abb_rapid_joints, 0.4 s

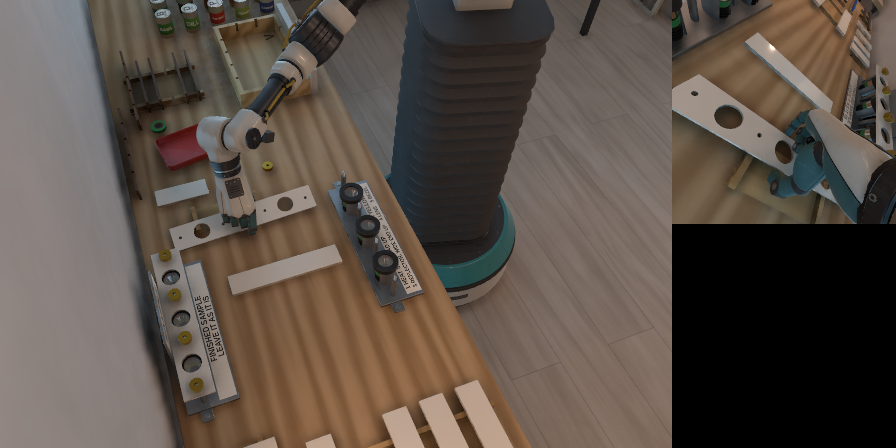R joints 32 45 44 57 -70 -52, 431 -608 17, -20 -6 -98, 94 28 -21, 42, tips 15 8 119, 15 86 119, 6 43 75, -10 41 66, -22 39 60. Torso joints 407. Base. Camera 1320 -467 1158, -60 5 -80, 8 100 0
MoveAbsJ [31.6,45.5,44.5,57.0,-69.7,-51.7], vmax, fine, tool0;
g_MoveTo 41.8;
Set_thumb [15.0,7.7,118.5];
Set_index [15.5,85.6,119.0];
Set_middle [6.0,43.5,74.8];
Set_ring [-9.7,40.7,66.1];
Set_little [-21.5,38.9,60.0];
Set_torso [407.2];
Set_base [0.0,0.0,0.0];

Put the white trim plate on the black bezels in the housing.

MoveAbsJ [33.2,44.8,41.4,56.2,-68.9,-53.6], vmax, fine, tool0;
g_MoveTo 39.4;
Set_thumb [15.0,9.7,115.5];
Set_index [14.5,81.5,112.9];
Set_middle [5.9,43.5,74.9];
Set_ring [-9.7,40.8,66.1];
Set_little [-21.3,38.9,60.1];
Set_base [-0.1,-0.2,0.0];
